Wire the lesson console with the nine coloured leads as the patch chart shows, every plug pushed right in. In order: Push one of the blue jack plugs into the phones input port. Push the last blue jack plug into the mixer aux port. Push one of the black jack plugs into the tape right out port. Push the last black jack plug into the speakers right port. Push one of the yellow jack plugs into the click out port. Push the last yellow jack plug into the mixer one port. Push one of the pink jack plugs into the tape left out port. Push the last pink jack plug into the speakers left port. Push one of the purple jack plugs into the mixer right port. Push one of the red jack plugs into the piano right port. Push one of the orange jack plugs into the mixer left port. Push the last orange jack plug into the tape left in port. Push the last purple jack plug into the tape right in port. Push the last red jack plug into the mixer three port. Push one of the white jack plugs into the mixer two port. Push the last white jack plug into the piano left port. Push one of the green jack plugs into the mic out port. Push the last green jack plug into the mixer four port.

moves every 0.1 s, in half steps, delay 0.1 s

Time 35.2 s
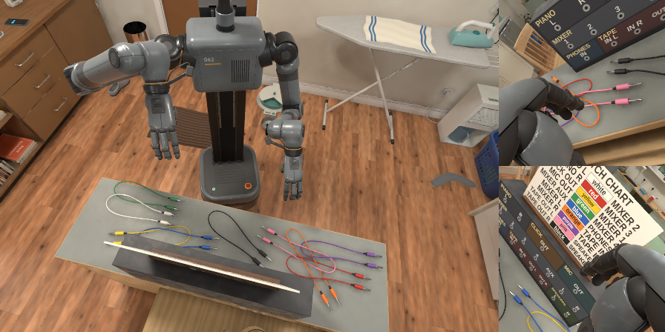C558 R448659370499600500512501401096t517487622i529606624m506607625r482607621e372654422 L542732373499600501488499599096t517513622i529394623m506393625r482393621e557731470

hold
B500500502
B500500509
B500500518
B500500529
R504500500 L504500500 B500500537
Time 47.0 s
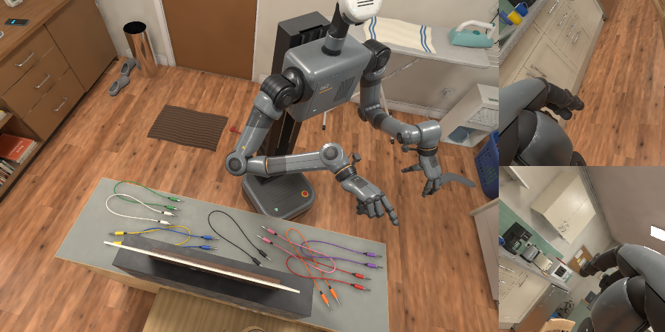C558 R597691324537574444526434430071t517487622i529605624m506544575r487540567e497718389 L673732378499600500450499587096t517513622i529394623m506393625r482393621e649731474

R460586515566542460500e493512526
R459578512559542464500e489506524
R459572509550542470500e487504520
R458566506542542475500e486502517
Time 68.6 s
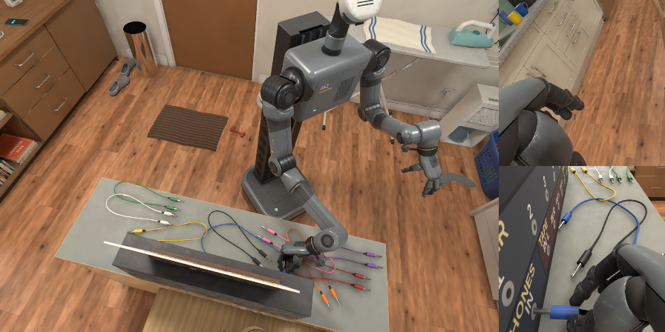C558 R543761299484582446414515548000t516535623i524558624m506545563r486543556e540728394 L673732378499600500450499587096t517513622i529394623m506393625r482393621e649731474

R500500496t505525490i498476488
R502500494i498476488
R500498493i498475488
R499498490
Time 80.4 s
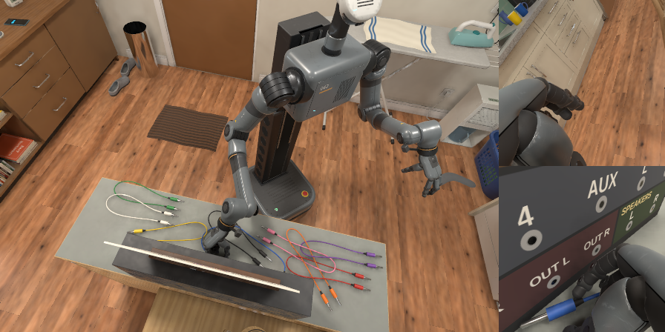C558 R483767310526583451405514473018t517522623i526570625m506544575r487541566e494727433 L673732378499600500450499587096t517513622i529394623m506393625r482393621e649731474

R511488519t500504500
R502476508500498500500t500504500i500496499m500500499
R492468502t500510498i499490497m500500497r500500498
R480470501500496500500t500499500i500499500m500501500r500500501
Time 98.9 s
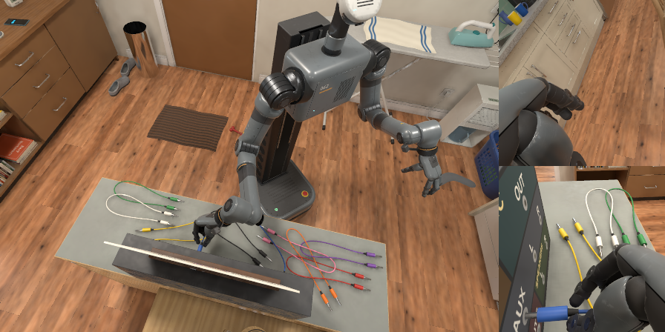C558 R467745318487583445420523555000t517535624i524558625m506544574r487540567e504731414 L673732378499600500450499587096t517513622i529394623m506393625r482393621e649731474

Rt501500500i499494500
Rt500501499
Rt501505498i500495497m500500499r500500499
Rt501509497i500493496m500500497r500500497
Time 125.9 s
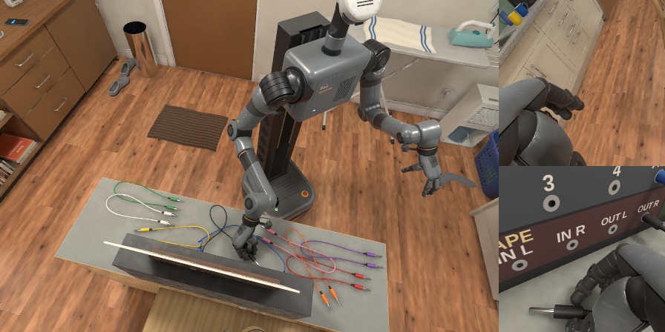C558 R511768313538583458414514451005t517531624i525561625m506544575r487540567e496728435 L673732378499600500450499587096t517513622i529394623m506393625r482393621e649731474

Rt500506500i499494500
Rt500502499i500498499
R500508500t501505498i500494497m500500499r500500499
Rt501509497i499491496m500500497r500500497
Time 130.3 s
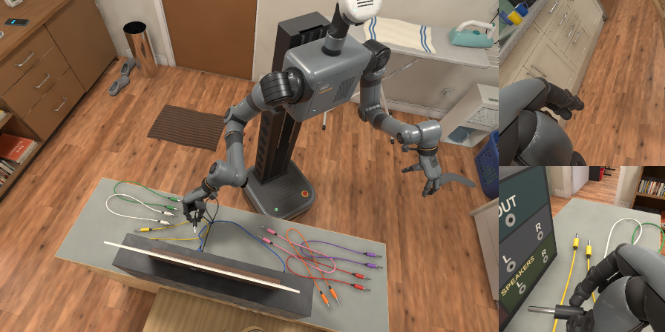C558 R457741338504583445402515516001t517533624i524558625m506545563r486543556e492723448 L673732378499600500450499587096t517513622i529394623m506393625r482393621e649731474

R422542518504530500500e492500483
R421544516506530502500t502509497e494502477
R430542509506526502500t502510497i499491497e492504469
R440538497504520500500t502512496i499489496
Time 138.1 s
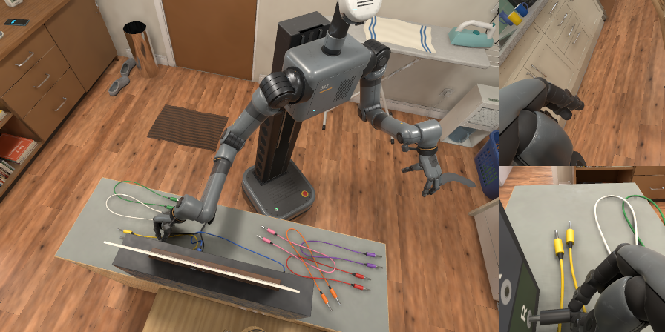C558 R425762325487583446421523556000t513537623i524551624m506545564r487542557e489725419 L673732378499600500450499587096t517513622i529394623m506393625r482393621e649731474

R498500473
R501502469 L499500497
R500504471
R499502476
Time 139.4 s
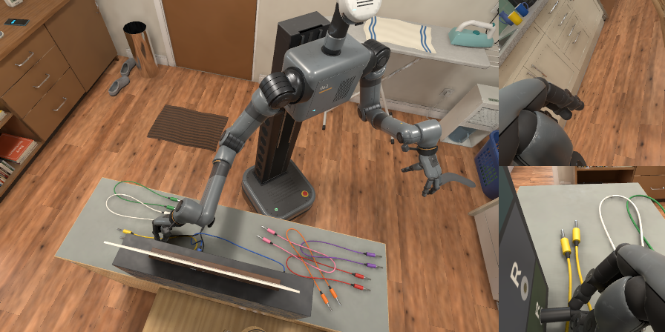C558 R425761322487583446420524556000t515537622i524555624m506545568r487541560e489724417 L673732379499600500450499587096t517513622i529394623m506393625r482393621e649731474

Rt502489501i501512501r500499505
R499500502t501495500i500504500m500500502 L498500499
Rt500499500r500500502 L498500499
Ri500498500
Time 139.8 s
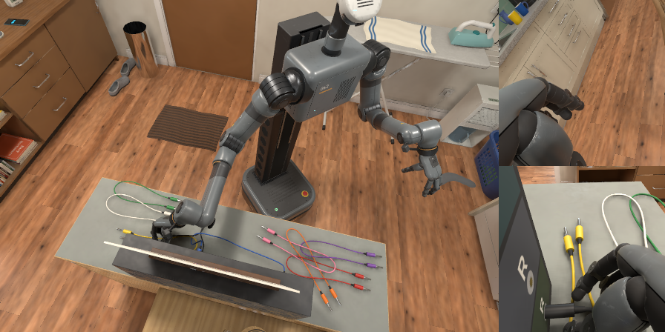C558 R426762321487583446420524555013t517526624i525567625m506544574r487540566e489724417 L673732378499600500450499587096t517513622i529394623m506393625r482393621e649731474

hold
Rt500501500
hold
R501498503
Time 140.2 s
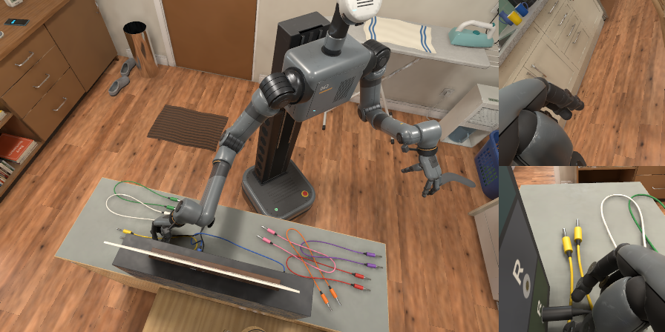C558 R425762322487583446420524555012t517526624i525566625m506544575r487540567e489724417 L673732378499600500450499587096t517513622i529394623m506393625r482393621e649731474

R503492507 L501500503
R506486513
R508472524 L502500501
R513462535
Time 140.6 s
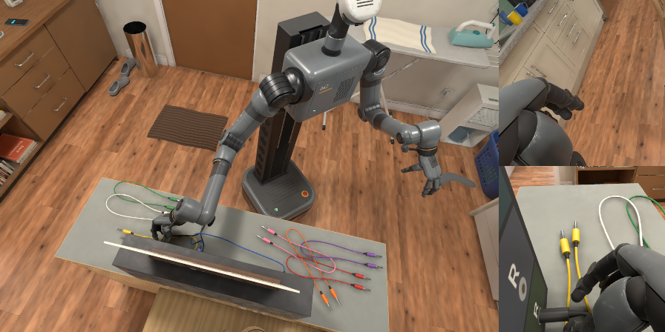C558 R426760324487583446420524555011t517527624i525565625m506544575r487540567e489725420 L673732378499600500450499587096t517513622i529394623m506393625r482393621e649731474

R528456534500494500500
R546456528500488500500e506504547
R570456514499480502500e509504546
R589460502499474502500e513504542
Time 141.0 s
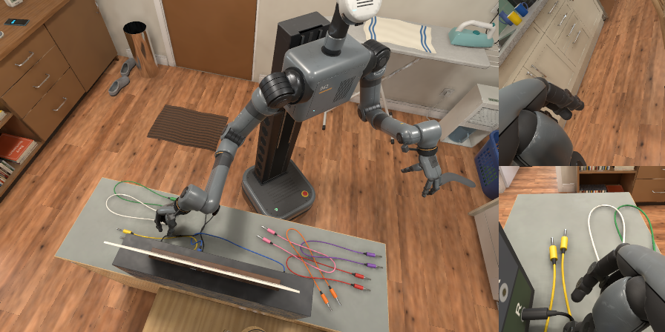C558 R434750331490583445417523550011t517527624i525565625m506544575r487540567e491726430 L673732378499600500450499587096t517513622i529394623m506393625r482393621e649731474

R599464497500470500500e515504536
R602464497500470500500e514504530
R603468495499470502500e512504526
R604474493499468502500e512502522
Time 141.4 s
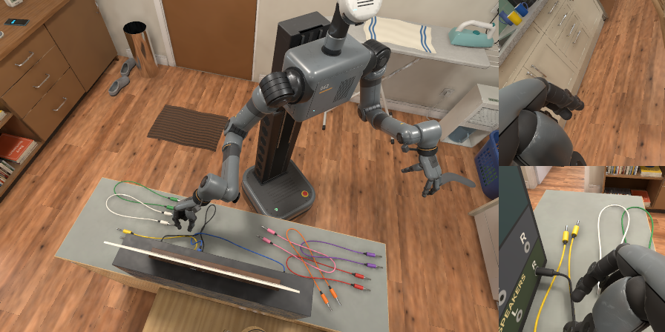C558 R453743331499582443409523534011t517527624i525565625m506544575r487540567e493726435 L673732378499600500450499587096t517513622i529394623m506393625r482393621e649731474

R606480490500466500500e510502518
R606486487500466500500e509502513
R606488487500468500500e507502507
R607490488499468502500e505502503
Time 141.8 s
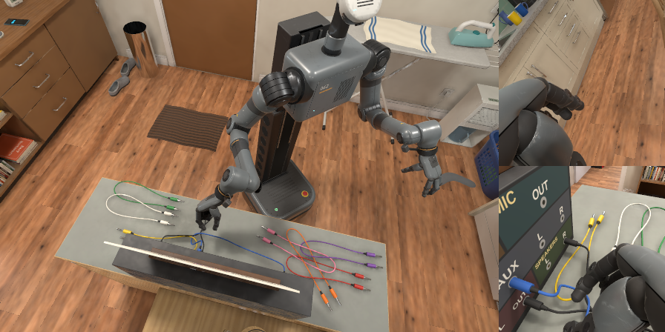C558 R476738329512582444403521511011t517527624i525565625m506544575r487540567e495727439 L673732378499600500450499587096t517513622i529394623m506393625r482393621e649731474

R607490488499466502500e503502499
R607490485500466500500e501502491
R607490485498468499500e501502484
R606490487498468499500 L500500500
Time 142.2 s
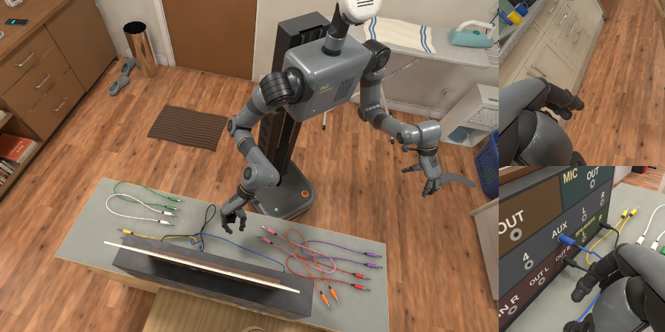C558 R502736327525582449403519484011t517527624i525565625m506544575r487540567e496727438 L673732378499600500450499587096t517513622i529394623m506393625r482393621e649731474

R607490488499466502500
R607490488499466502500
R609490489500468500500e505506463
R606490494500468500500e504506460
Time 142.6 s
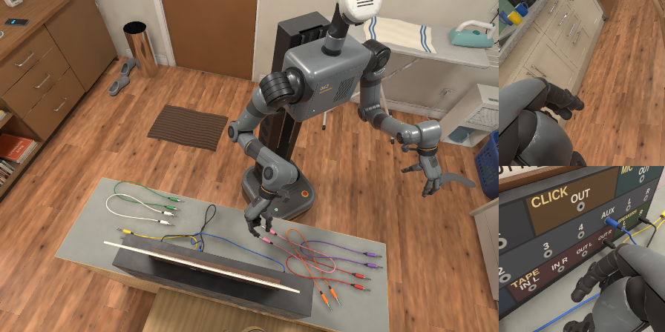C558 R526734325535582455410518461011t517527624i525565625m506544575r487540567e498729431 L673732378499600500450499587096t517513622i529394623m506393625r482393621e649731474

R604490501500468500500e508506465
R606490509500468500500e514506466
R608488513499468502500e517506466
R607488514497470501500e521508464
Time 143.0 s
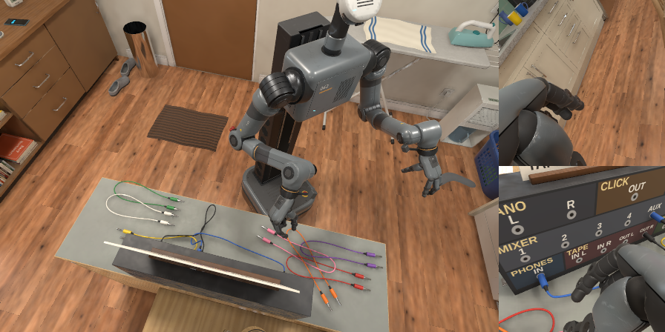C558 R550731327543583464421516441011t517527624i525565625m506544575r487540567e500730423 L673732378499600500450499587096t517513622i529394623m506393625r482393621e649731474

R603490514500472500500e525508461
R594492513500472500500e525506464
R570492509500478500500e520502472
R543494507500488500500e514502483
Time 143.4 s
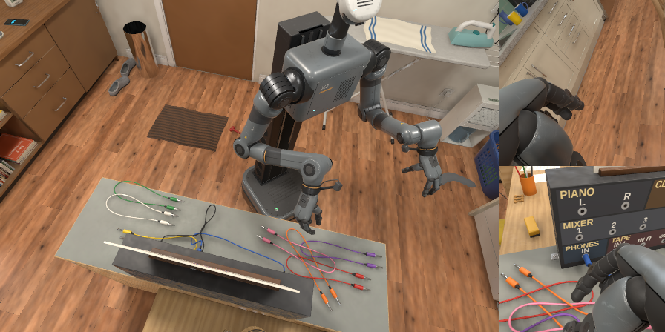C558 R571730330549583473434514426011t517527624i525565625m506544575r487540567e506731415 L673732378499600500450499587096t517513622i529394623m506393625r482393621e649731474

R519498503501494498500
hold
hold
hold
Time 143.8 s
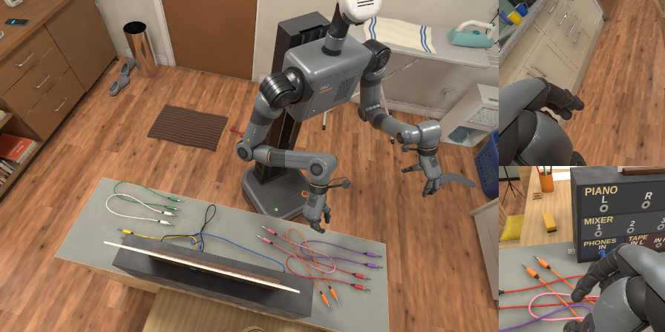C558 R575729331550583475437515424011t517527624i525565625m506544575r487540567e507732414 L673732378499600500450499587096t517513622i529394623m506393625r482393621e649731474

hold
B494500497
B484500493
B472500487
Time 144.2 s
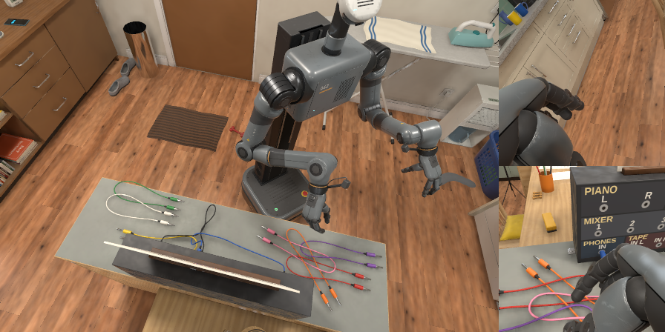C558 R574730332550583475437515424011t517527624i525565625m506544575r487540567e505732417 L672732379499600501450499587096t517513622i529394623m506393625r482393621e648731476

R495494508 B462501481
B452501476
B444502473
R498498503 L499498502 B439502473
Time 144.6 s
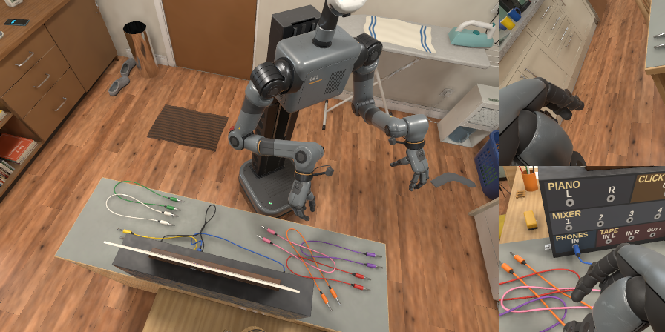C558 R560729345549583473433515427011t517527624i525565625m506544575r487540567e496732432 L660732387499600500455499589096t517513622i529394623m506393625r482393621e642731484

B435502471
B433502471
B434502470
R500500500 B436502471
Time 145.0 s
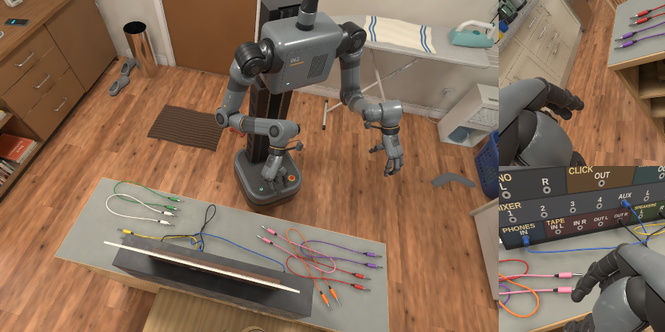C558 R533729374546583468426515434011t517527624i525565625m506544575r487540567e477732471 L637732406499600500464499593096t517513622i529394623m506393625r482393621e627731506

B440502474
L501502498 B447501477
B455501481
B465501484
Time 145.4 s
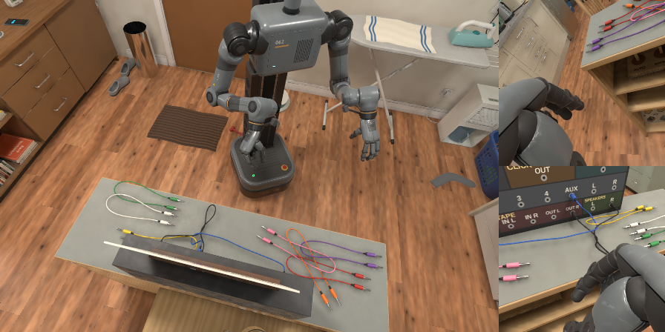C558 R514729399543583464422515440011t517527624i525565625m506544575r487540567e466732498 L620731423499600500471500596096t517513622i529394623m506393625r482393621e619731523

R503502495 L502502497 B476501488
B487500495
B496500497
B500500491
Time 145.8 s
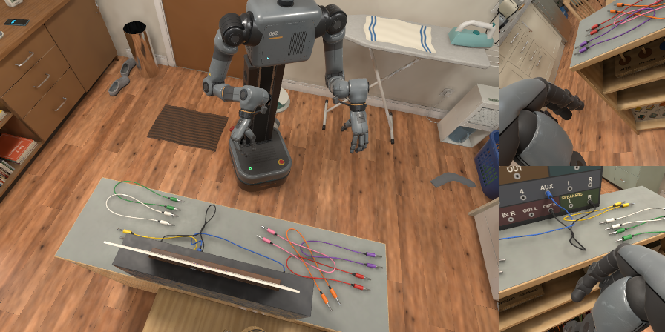C558 R507729409542583463420515442011t517527624i525565625m506544575r487540567e463732506 L614731429499600500474500597096t517513622i529394623m506393625r482393621e617731527

B501500479
B500500467
R495500504 B500500456
L496498500 B500500448
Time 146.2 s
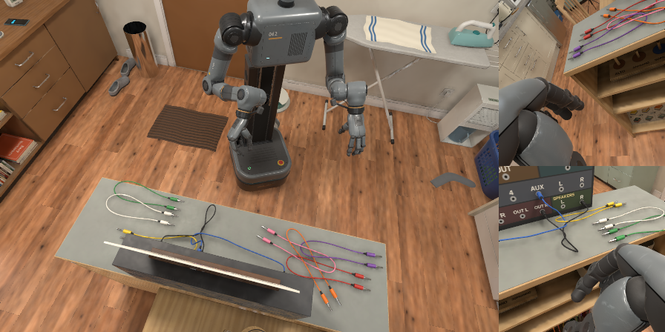C558 R499729410540583461416515448011t517527624i525565625m506544575r487540567e461732512 L607732423499600501480499598096t517513622i529394623m506393625r482393621e615731521

R497500501 B500500441
B500500435
B500500429
B500500423
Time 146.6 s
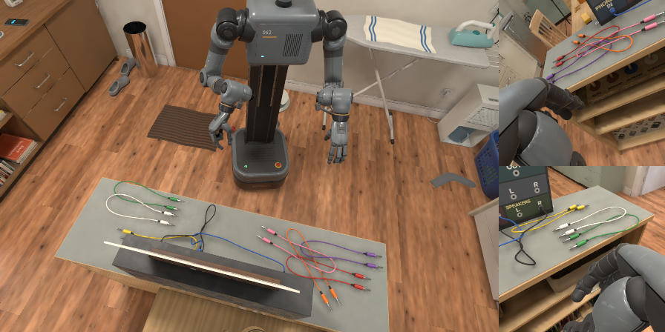C558 R476729419532583454408515464011t517527624i525565625m506544575r487540567e456732527 L585732412499600501498499600096t517513622i529394623m506393625r482393621e609731506

B500500420
R499500502 L497500501 B500500418
B500500418
B500500420
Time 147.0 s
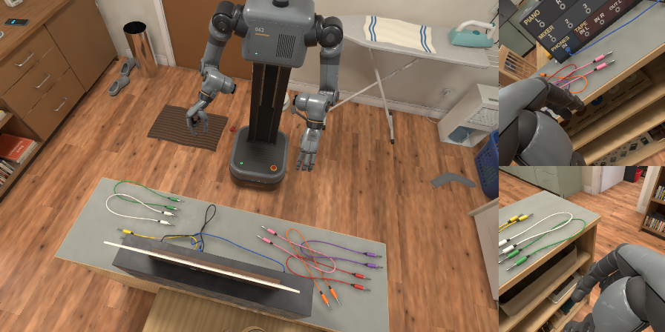C558 R448729437520583448402515486011t517527624i525565625m506544575r487540567e455731547 L552732405500600501522499598096t517513622i529394623m506393625r482393621e598731489

B500500423
B500500426
B500500431
L502500501 B500500438
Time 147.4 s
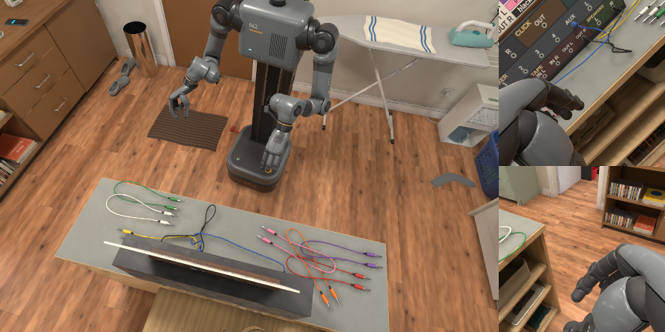C558 R426729460508583445402515509011t517527624i525565625m506544575r487540567e458731565 L520732405500600501544499590096t517513622i529394623m506393625r482393621e585731477

B500500447
L503500499 B500500456
R501498498 B500500465
L503500499 B501500476
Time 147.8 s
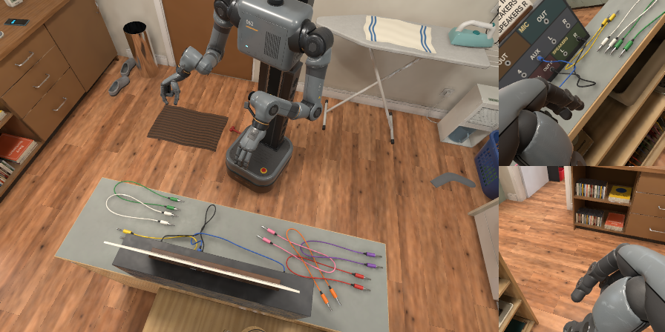C558 R415729478499583444404515524011t517527624i525565625m506544575r487540567e462731575 L500732409500600501557499582096t517513622i529394623m506393625r482393621e575731471

R501500498 B501500486
R502500497 L504500498 B502500495
B508500495
B519500489
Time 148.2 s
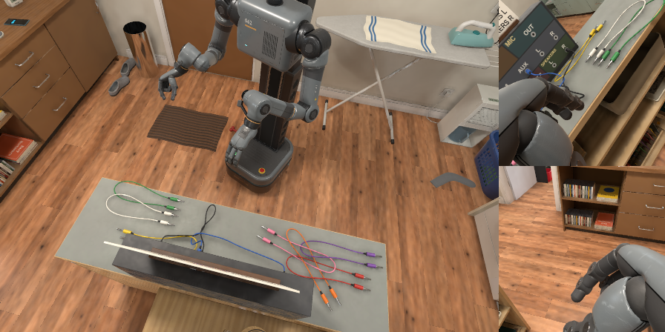C558 R413729481497583444405515527011t517527624i525565625m506544575r487540567e462732576 L495732410500600501560499580096t517513622i529394623m506393625r482393621e573731469

B530500481
B541499474
L492504495 B550499468
R496502500 B557498464
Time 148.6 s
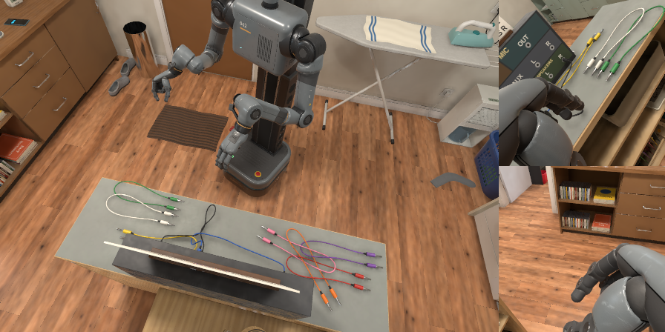C558 R401729477494583444407515533011t517527624i525565625m506544575r487540567e454732568 L479732401500600501564500577096t517513622i529394623m506393625r482393621e557731453

B562498462
B566498460
L497500501 B567498460
B566497459
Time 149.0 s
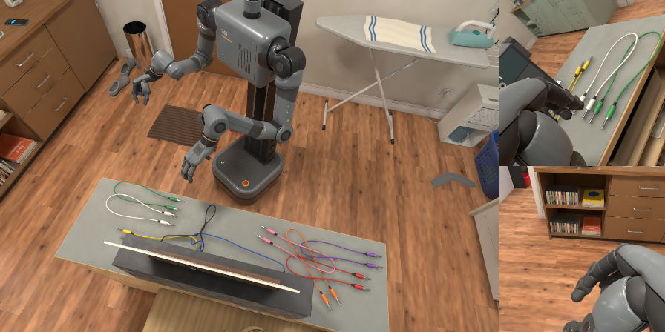C558 R377729472488583445411515543011t517527624i525565625m506544575r487540567e440732556 L446732387500600501573499569096t517513622i529394623m506393625r482393621e529731430

B564497461
B559498465
B553498471
B545499474
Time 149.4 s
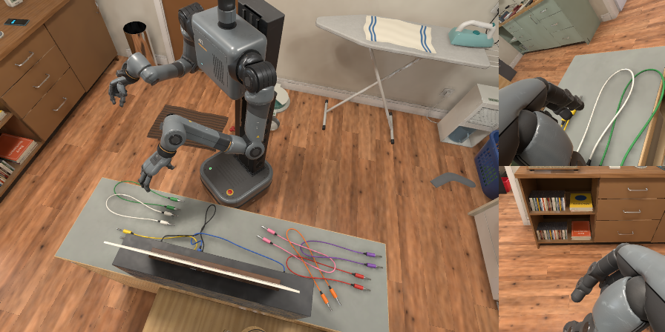C558 R352729470482583447416515553011t517527624i525565625m506544575r487540567e425732546 L411732378500600501580499560096t517513622i529394623m506393625r482393621e500731411

B535499479
B524499486
R506496502 L508496503 B513500492
R506496502 L508496503
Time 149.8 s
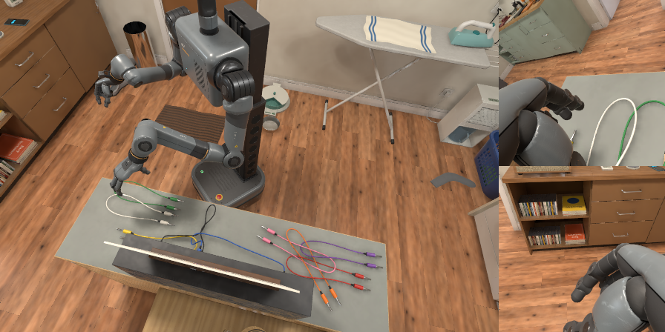C558 R340729469479583449420515558011t517527624i525565625m506544575r487540567e419732542 L393732374501600501583499555096t517513622i529394623m506393625r482393621e487731404

hold
hold
hold
hold
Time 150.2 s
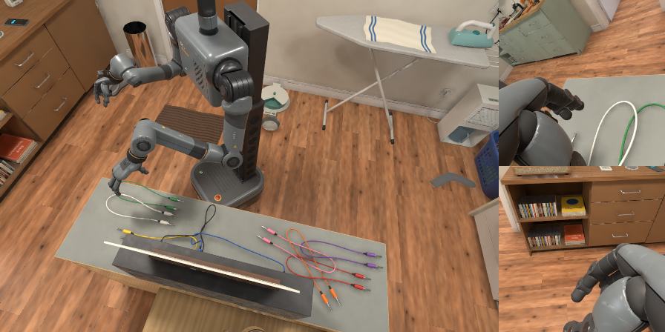C558 R341729469478583448420515558011t517527624i525565625m506544575r487540567e419732542 L394731374500600501583500555096t517513622i529394623m506393625r482393621e488731404

hold
hold
hold
Lm500501500
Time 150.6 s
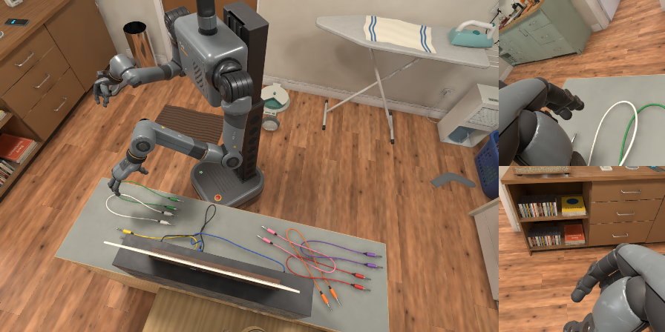C558 R340729469479583448420515558011t517527624i525565625m506544575r487540567e419732542 L394732374500600501583499555096t517513622i529394623m506393625r482393621e488731404

Lm500515500r501508501
Lm500547486r503537497
Li500501500m500555466r505562472
Lm500541455r504554453
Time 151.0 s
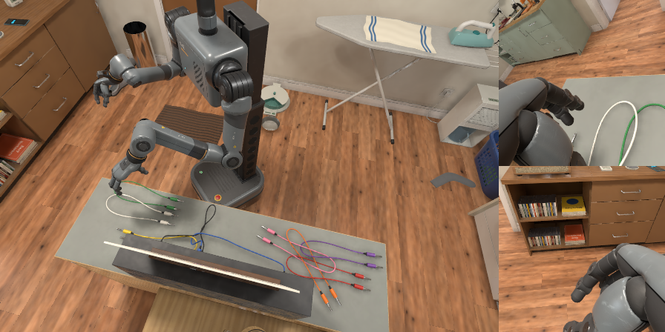C558 R340729469479583448420515558011t517527624i525565625m506544575r487540567e419732542 L393732374500600501583499555086t517513622i529394624m506428618r484419621e488731404

Lm500518465r501527452
Lm500505483
Lr500500490
Lr500499497
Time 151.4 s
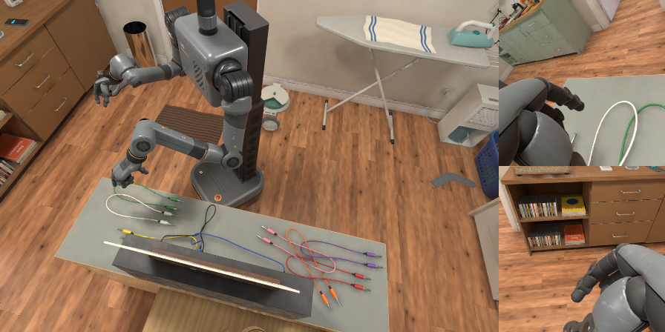C558 R340729469479583448420515558011t517527624i525565625m506544575r487540567e419732542 L393732374500600501583499555071t517513622i529395624m506456576r487460569e488731404

L501502498502498501500t500495502i499510502
L502504494501494503500t500489502i498516502r500500499
L504508486504486505500i499515501
L508512477506478509500t500489500i499511499
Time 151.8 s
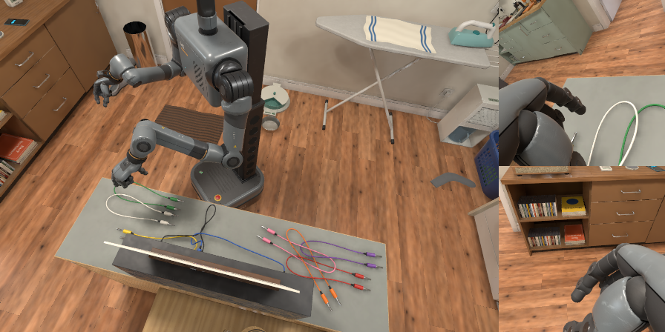C558 R340729469479583448420515558011t517527624i525565625m506544575r487540567e419732542 L394732373499600501582500558057t517505624i528408626m506456575r487460567e488731405

L510516470507474512500t500489500i499510500
L511518469509470513500t500490500i499512500
L512518467510468514500t500488500i499512500
L512520467509466515500t500490500i499512500e514506519
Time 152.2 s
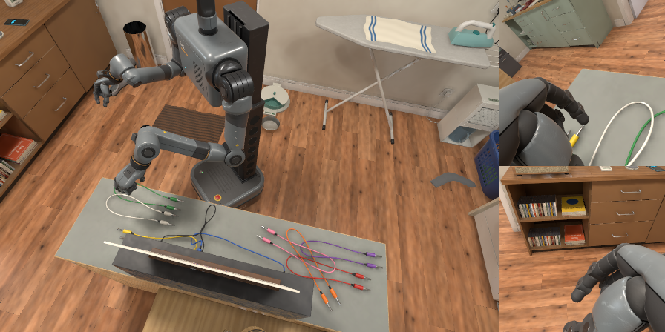C558 R340729469479583448420515558011t517527624i525565625m506544575r487540567e419732542 L395735368491599506570502571040t517494624i527420625m506456575r487460567e490733409

L511520464507466514500t500491500i499511500e521502504
L511520464509468513500t500492500i500505500e519500503
L510520466510468514500t500492500i500503500e510502514
L512520467509468515500t500490500e507504514
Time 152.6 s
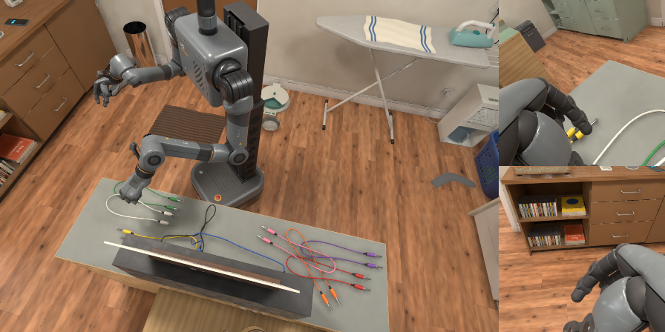C558 R340729469479583448420515558011t517527624i525565625m506544575r487540567e419731542 L397740360477597510547502588020t517481624i525433625m506456575r487460567e494733412

L511520469507468514500t500491498i499513497m500500498r500500499e514502504
L509518468509466513500t500499500i500501500m500500499r500500501e511500502
L510520466509466513500t500496499i500503499r500499500e507500504
L512522467510468514500t500500501i501494501m500500501r500500501e510500499
